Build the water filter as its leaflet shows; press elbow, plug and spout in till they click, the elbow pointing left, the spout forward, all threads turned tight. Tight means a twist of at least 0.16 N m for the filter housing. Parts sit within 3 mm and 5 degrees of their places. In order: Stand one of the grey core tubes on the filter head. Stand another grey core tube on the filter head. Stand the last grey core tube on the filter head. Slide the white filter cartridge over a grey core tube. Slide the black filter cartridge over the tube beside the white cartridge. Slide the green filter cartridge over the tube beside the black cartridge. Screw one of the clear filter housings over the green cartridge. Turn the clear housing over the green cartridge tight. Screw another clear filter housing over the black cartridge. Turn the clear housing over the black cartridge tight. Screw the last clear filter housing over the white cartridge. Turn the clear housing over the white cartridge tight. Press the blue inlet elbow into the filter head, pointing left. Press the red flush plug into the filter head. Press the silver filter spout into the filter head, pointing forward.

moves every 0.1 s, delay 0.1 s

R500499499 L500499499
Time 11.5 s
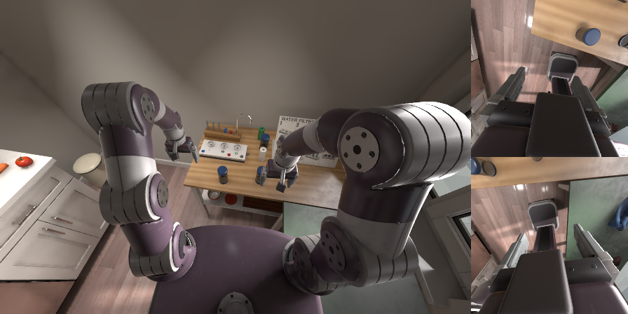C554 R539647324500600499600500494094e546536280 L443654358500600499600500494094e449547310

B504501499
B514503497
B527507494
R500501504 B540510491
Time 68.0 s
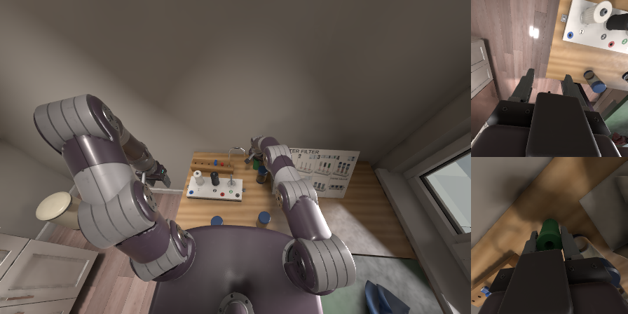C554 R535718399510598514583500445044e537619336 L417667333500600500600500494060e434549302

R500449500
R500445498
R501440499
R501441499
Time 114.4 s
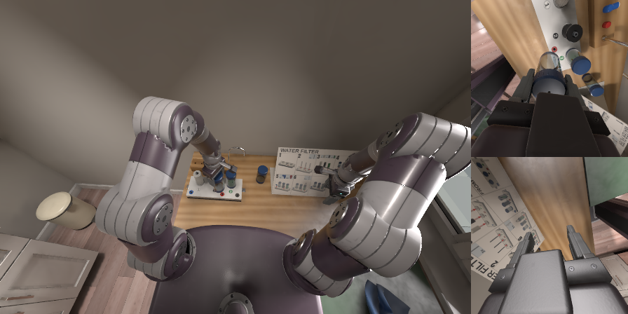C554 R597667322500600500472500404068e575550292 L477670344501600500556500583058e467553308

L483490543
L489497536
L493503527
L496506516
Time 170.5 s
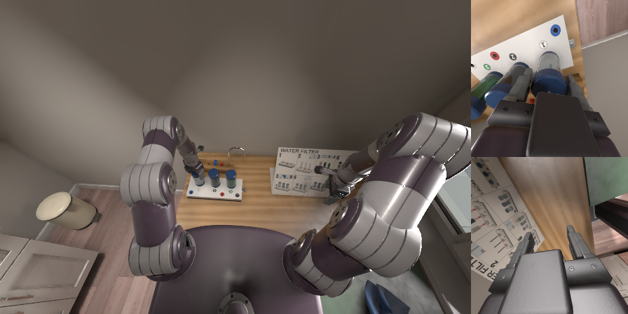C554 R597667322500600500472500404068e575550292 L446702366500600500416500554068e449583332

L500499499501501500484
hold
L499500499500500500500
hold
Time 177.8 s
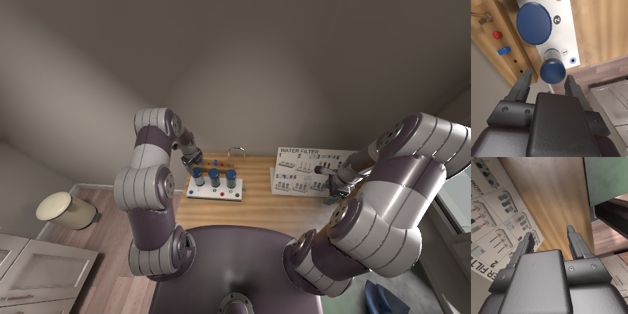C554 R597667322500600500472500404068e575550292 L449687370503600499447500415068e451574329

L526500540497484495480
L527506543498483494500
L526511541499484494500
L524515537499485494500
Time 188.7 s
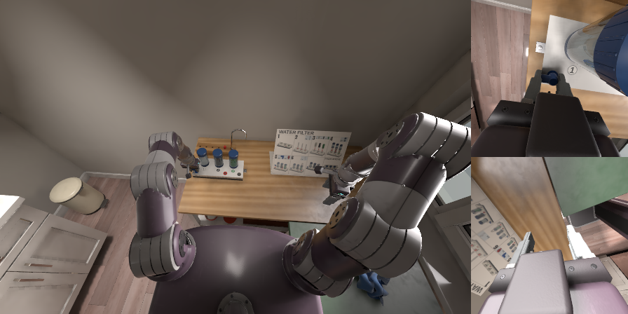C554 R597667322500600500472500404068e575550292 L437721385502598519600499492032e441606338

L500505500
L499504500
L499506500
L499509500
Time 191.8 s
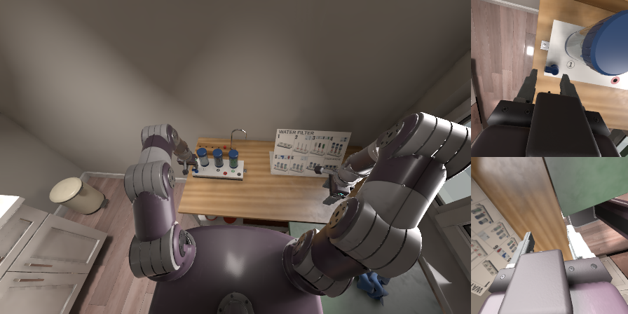C554 R597667321500600500472500404068e575550292 L434708383501599517600500495048e440593335

L467463477493494500500
L465464476493494500500
L465465475493494500500
L467468477493495500500
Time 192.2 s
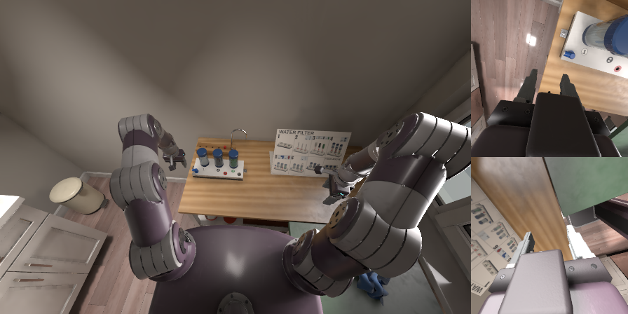C554 R597667321500600500472500404068e575550292 L419691374500600507600499505048e432577328

L473475481494496500500
L481483487495497500500
L491492493
hold
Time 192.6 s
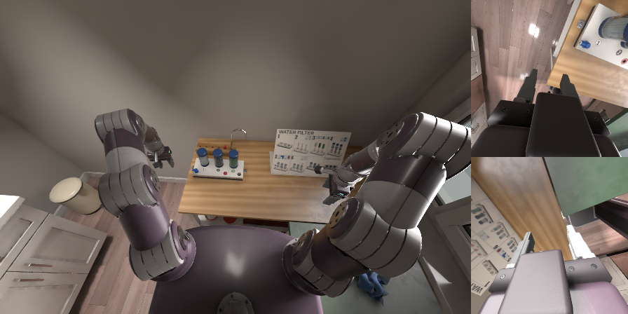C554 R597667322500600500472500404068e575550292 L410682368501600501600499510048e428573324

L500499498
hold
B502500500
B509501500
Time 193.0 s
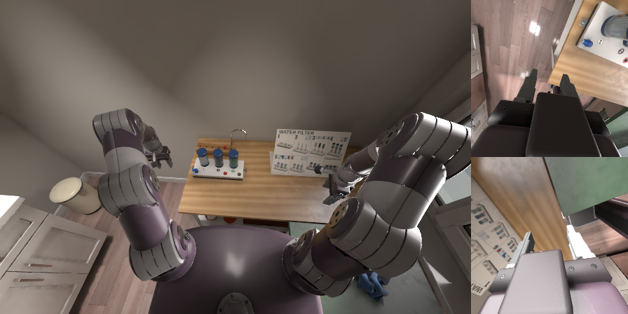C554 R597667322500600500472500404068e575550292 L409682367500600500600500510048e428572324

B520501499
B532502499
B543503498
B552504498
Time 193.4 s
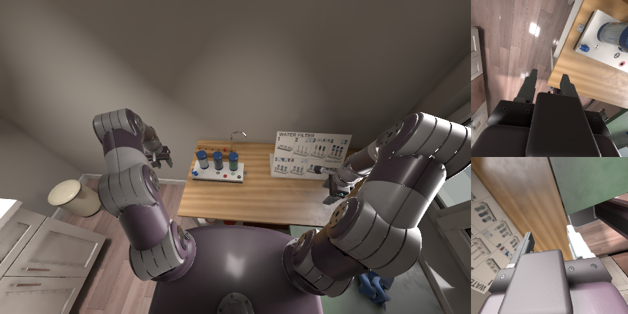C553 R597667323500600501472500404068e575550294 L409681368500600500600500510048e428573327

B557504498
B560504498
B559504498
B557504498
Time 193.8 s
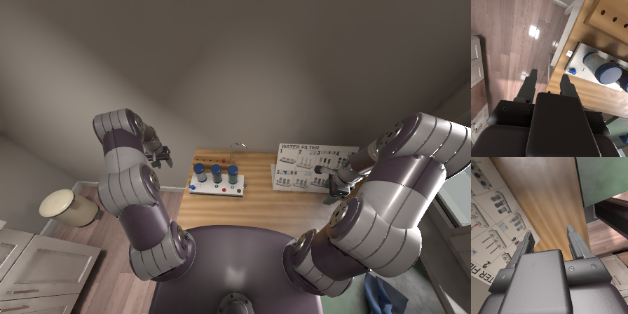C554 R597667322500600500472500404068e575550295 L409682367500600499600500510048e428572327

B552504498
B545503498
B535502499
B523501500
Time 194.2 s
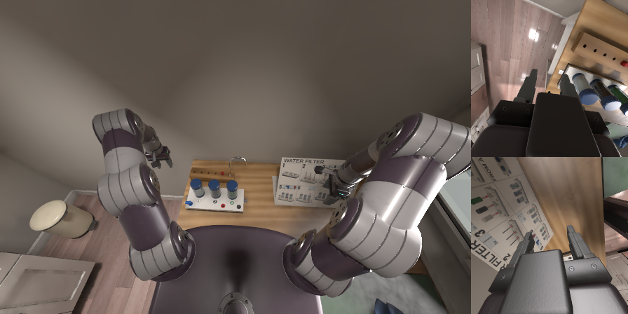C554 R597667321500600500472500404068e575550292 L409682366500600499600500510048e428572324

B511501500
hold
hold
hold
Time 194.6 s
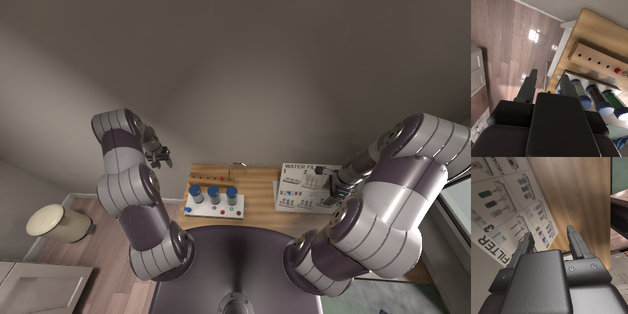C554 R597667320500600500472500404068e575550290 L409682366500600500600500510048e428572322

hold
hold
hold
hold
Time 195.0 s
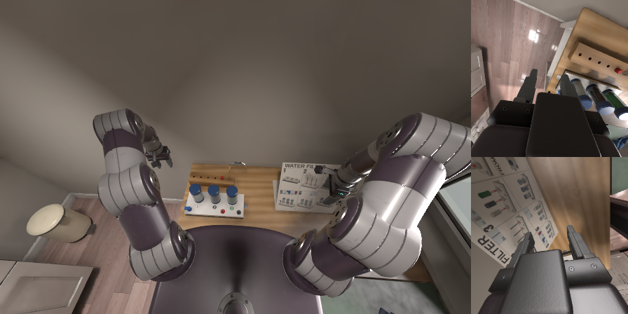C554 R597667322500600500472500404068e575550292 L409682367500600499600500510048e428572324

hold
R484500504500497500466
R467501511500494500500
R455501515501492500500
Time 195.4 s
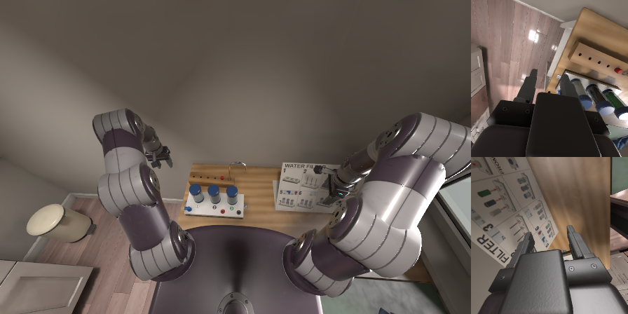C554 R594667323500600500474500403063e573550293 L409681367500600500600500510048e427572324

R448500516501491500500
R445500514500490501500
R444501513500490501500
R444502512501490501500
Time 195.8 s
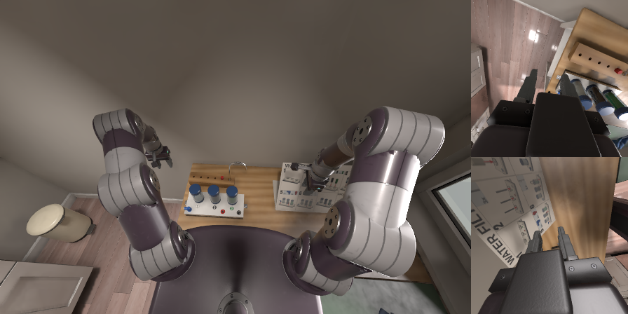C554 R571668329501600499488499401034e560550297 L409682367500600500600500510048e428572324

R444502510501490501500
R444502509501490502500
R443503509500490502500
R443503510500490502500
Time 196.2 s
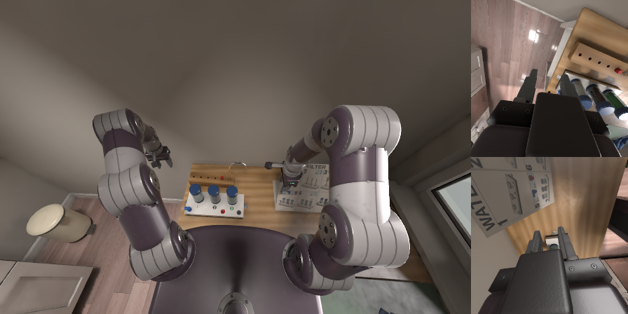C554 R551669333501600500501500400034e550550299 L409682367500600500600500510048e428572324

R443503510500490502500
R444503511501490502500
R445503513501490501500 L501499499
R446504516500490501500
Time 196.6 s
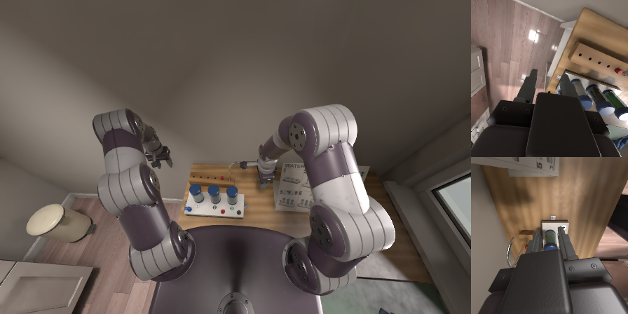C554 R524671339501600500517500401034e533555304 L409682367500600500600500510048e428572324

R447504519500490502500
R449505523501490502500
R451506527501490501500
R455507531501490499500
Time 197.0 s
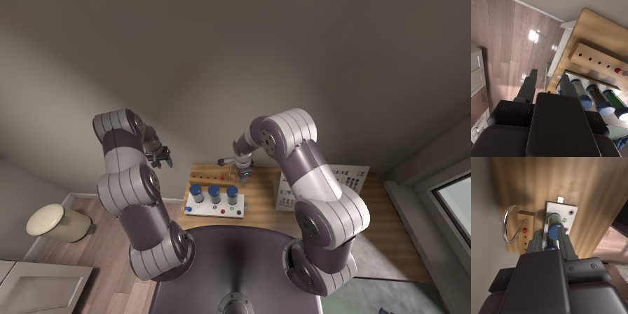C554 R505673346501600500530499404034e524560307 L409682367500600500600500510048e428572324

R458508535503490496500
R463510536504491494500
R468513535505491493500
R477523529506491492500
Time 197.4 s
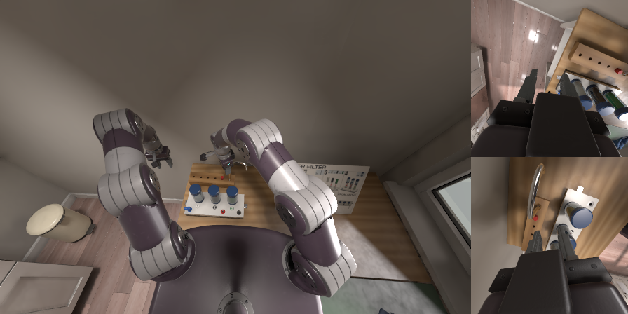C554 R487677360507600502543499410034e512574314 L409682367500600500600500510048e428572324

R485533522507491492500
R494543512507491492500
R499547505507491493500
R502542502506492494500
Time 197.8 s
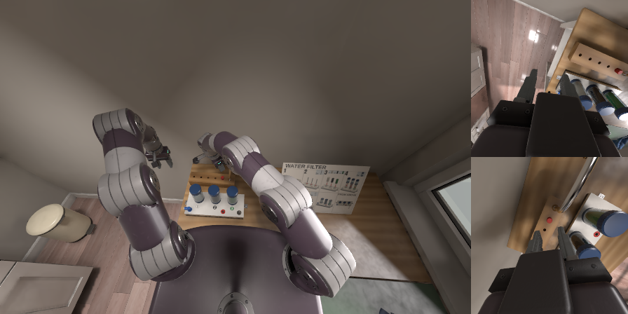C554 R480693370520597512555499417034e503598318 L410682367500600500600500510048e429572323

R501533501505493495500
R501522500
R501513499
R501507499
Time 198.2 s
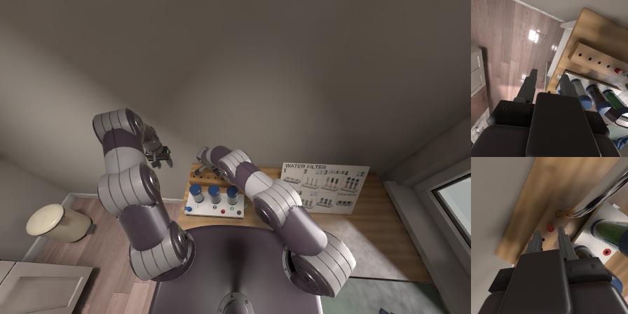C554 R480705370525595518561499421034e501606318 L410682367500600500600500510048e429572324

R500504500
hold
hold
hold
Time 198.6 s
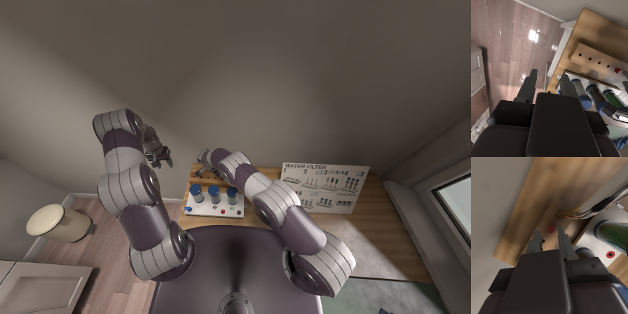C554 R480707371524595519561500421034e500609318 L410682367500600500600500510048e429572324

hold
R502499498
R503499498
R503499499
hold
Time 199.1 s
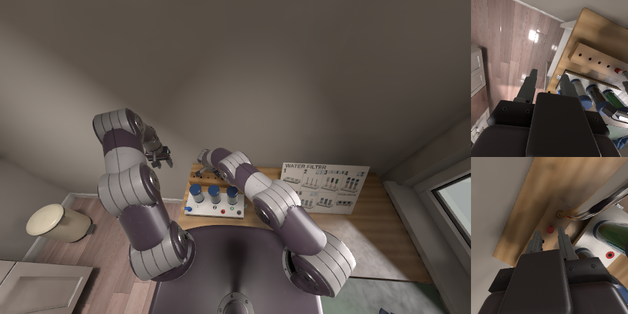C554 R481707370524595519561500421034e501608318 L410682367500600500600500510048e429572324

hold
hold
R502507499
R502516499501500500500
R502521499
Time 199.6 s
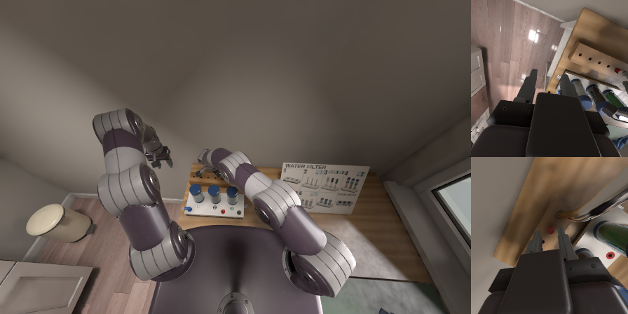C554 R481710371524595519561500421034e501611318 L409682367500600500600500510048e429572324

R501520499
R501517498
R501513498
hold
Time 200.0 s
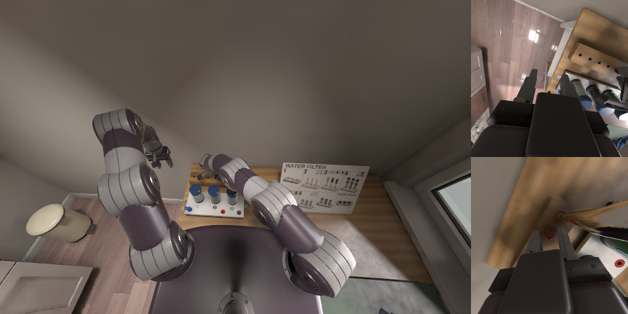C554 R481718370525595519561500421034e501619318 L410682367500600500600500510048e429572324

R501501499
hold
R501499499500500500466
R501499499
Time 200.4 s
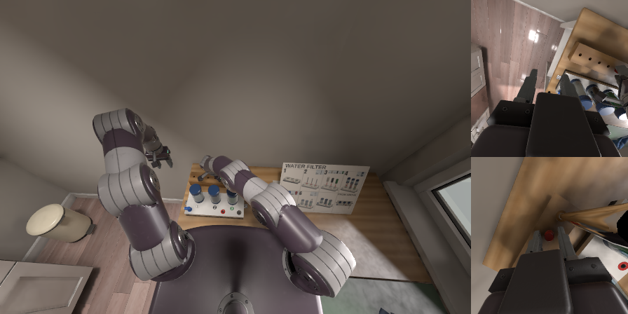C554 R481719371524595519561500421034e501620318 L409682367500600500600500510048e429572324

hold
hold
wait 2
R501485499
R500469499
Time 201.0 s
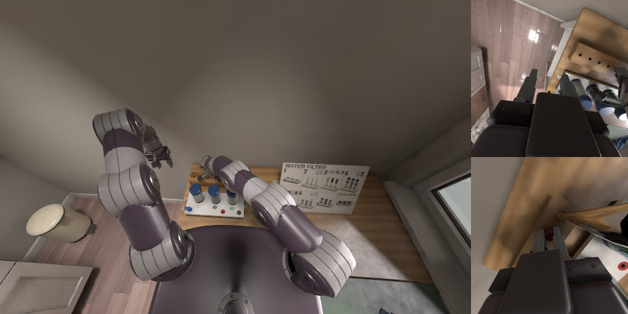C554 R481719371525595519561500421018e501620318 L409682367500600500600500510048e429572324

R499454498
R498447496
R498442495
R499444491499499499500
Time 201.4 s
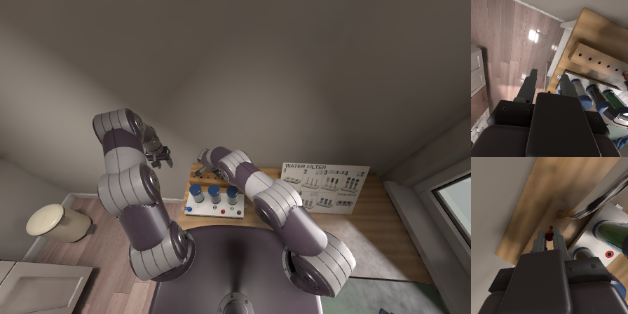C554 R480700370524595520562501421018e501598316 L410682367500600500600500510048e429572324

R501455480499494499500
R503469468499488499500
R505483456499484500500
R506493449499482500500
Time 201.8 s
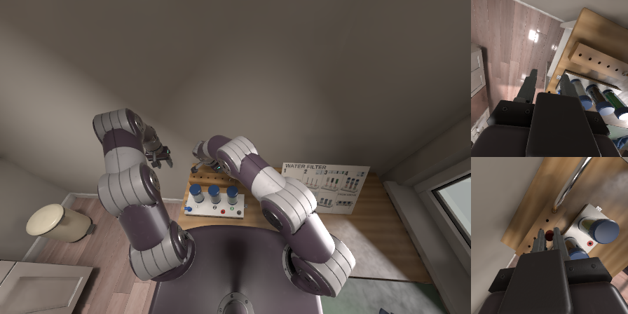C554 R480684363522595522569501427018e502583311 L410682367501600499600500510048e429572324

R506498444499481499500
R506500443499481499500
R505503443499481500500
R504509446499482500500
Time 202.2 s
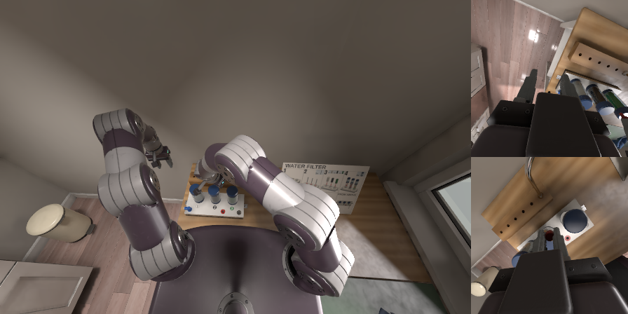C554 R482683341516595527586500449018e503571298 L409682367501600500600500510048e428572324

R504522456499486500500
R503537470499491500500
R502548484499495500500
R501552494
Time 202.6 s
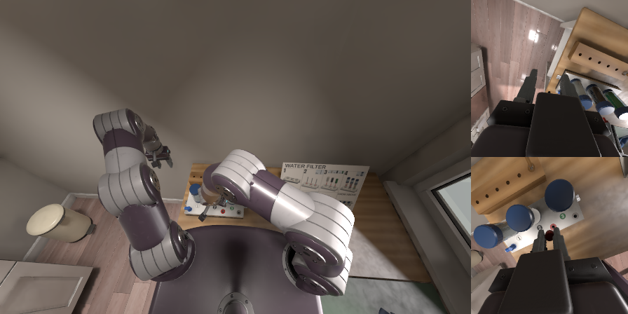C554 R483692324511595530594500467018e501574290 L409682367500600500600500510048e428572325

R501545498
R501535498
R501522498
R501513499e497513502
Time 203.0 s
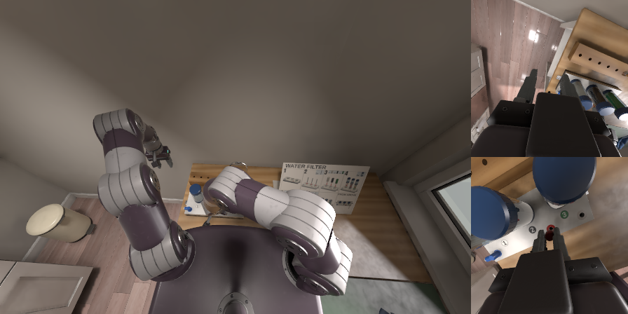C554 R484712322511595529595499468018e498593291 L410682367500600500600500510048e429572324

R500507499e497507502
R500504500e498504501
R501502499e499502501
hold
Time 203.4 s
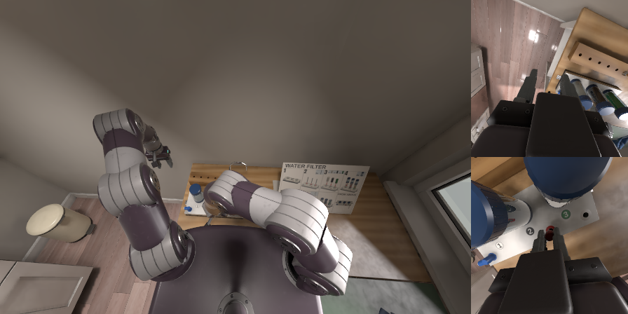C554 R484715322510595529595500469018e497595292 L409682367500600500600500510048e429572324

R501499499
hold
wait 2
R501501499
R502503500499500499500
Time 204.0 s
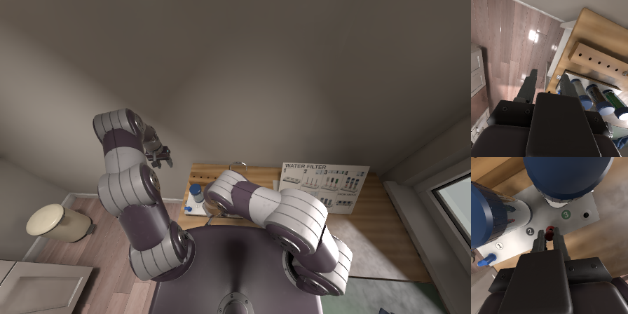C554 R484715322510595529595500469018e497595292 L409682367500600500600500510048e429572324

R503504500498500498500
R502505500
R501505500
R501505499
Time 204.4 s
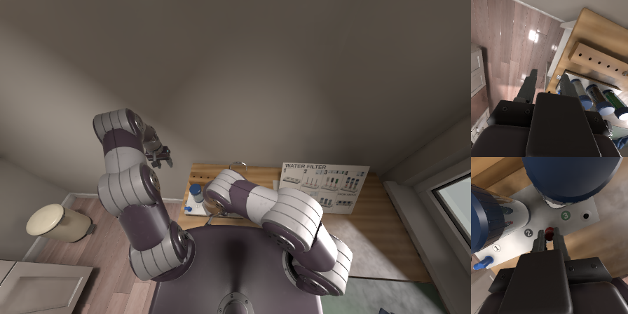C554 R484718322512595527595497469018e496597294 L409682367500600500600500510048e429572324

R501505499
R501505499
R501505499
R501505499
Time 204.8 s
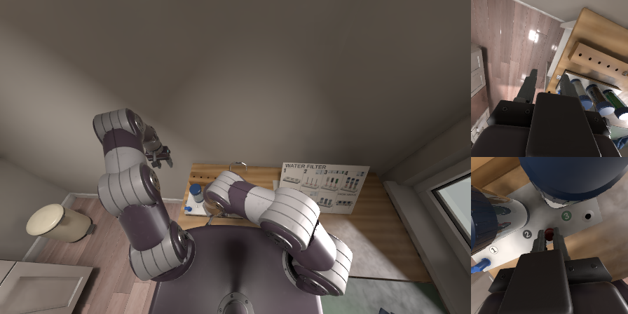C554 R484720323512595527595497469018e496599294 L409682367500600500600500510048e429572324

R501504499
R501505499
R501507499
R501508500
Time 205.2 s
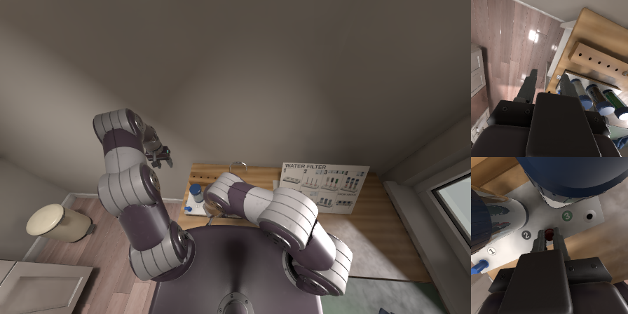C554 R484721323512595528595498469018e496601294 L409682367500600500600500510048e428572324

R501500500500500500500
R501499500
hold
hold
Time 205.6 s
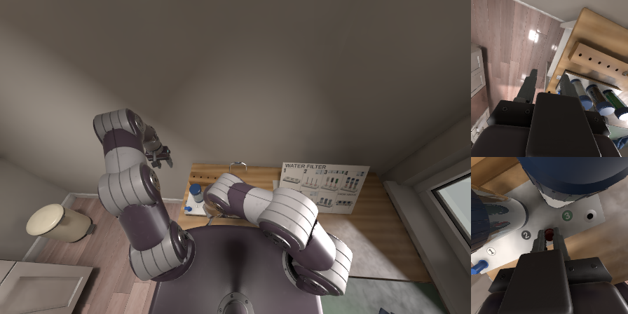C554 R484722322512595528595497468018e496601293 L409682367500600500600500510048e429572324

hold
hold
R501497500
R501496500
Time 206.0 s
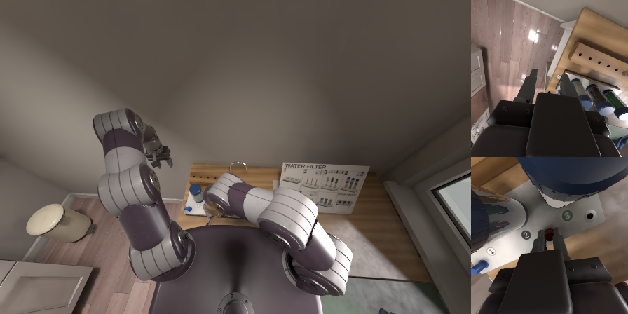C554 R484722323512595528595498468018e496601294 L409682367500600500600500510048e428572324

R501496500500500500500
hold
hold
R501499499
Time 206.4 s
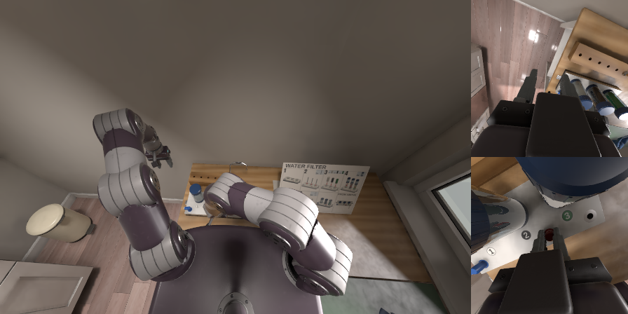C554 R484722322511595527595498468018e496601294 L410682367500600500600500510048e429572324

hold
hold
hold
R501499499500500500516
hold
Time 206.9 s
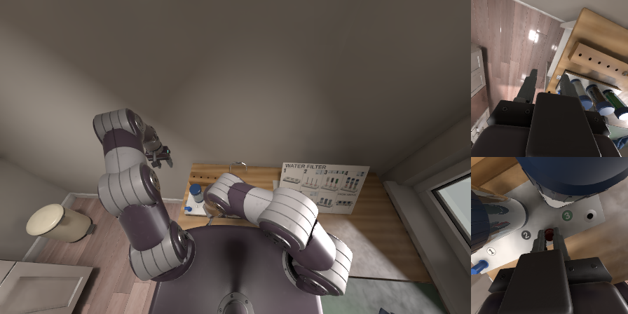C554 R484722322512595528595498468018e496601294 L410682367500600500600500510048e429572324

hold
hold
R501493499 L505497499500498500482
R501478499500500501500 L516494499499493500500
